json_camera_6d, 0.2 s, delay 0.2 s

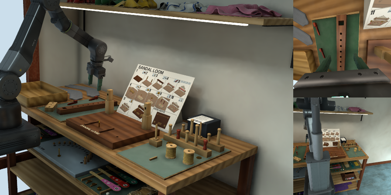R -286 -67 1987, -15 87 47, 66 44 -61, 72. Base. Camera 626, 5 -96 -26
{"arm": {"position": [-0.286, -0.067, 1.987], "rotation": [0.734, -0.220, 0.643, 0.663, 0.439, -0.607], "gripper": 0.072}, "base": [0.000, 0.000, 0.000]}

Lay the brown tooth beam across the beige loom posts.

{"arm": {"position": [-0.322, -0.042, 2.012], "rotation": [0.789, -0.128, 0.601, 0.613, 0.245, -0.751], "gripper": 0.072}, "base": [0.000, 0.000, 0.000]}
